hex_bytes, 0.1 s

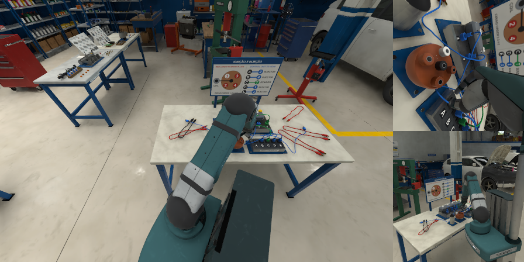R 362 726 625, 50 85 -13, -6 18 98, 6, tips 15 32 124, 15 62 125, 7 44 75. Base. Head -65 46. Camera 1626, 0 72 69, 100 0 0

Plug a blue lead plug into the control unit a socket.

800800800800800800EE8800800800800800800800800800800800800800800
